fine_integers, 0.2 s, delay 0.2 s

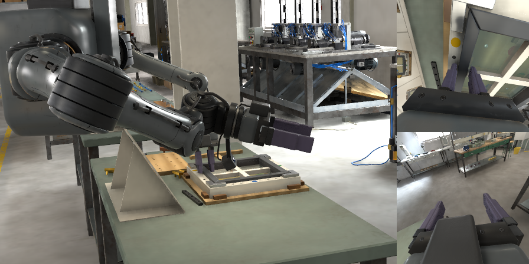R 536 -202 330, 97 0 -26, 0 -100 0, 94. L 227 574 62, 7 -16 -98, 92 39 0, 30. Base. Camera 508 -1308 575, -15 97 -20, 99 14 -6
53600,-20167,33021,24910,-30,19116,9400,22711,57388,6167,16530,24943,-1424,2995,0,0,0

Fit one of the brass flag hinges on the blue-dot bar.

53598,-20146,33010,24910,-21,19115,9400,20920,58807,9511,18662,23579,-1434,5595,7,4,-3
